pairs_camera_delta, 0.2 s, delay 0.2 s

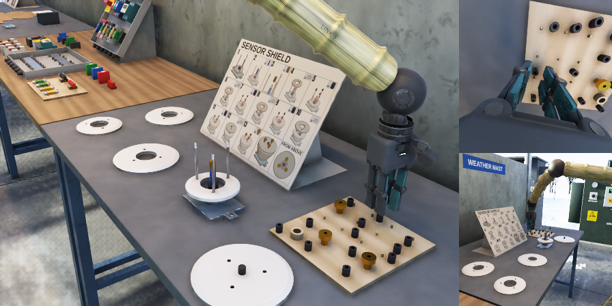R 312 97 949, 0 90 44, -90 18 -39, 24. Camera 555, 0 -90 -43

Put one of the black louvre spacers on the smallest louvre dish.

position x=-1 y=+10 z=+6
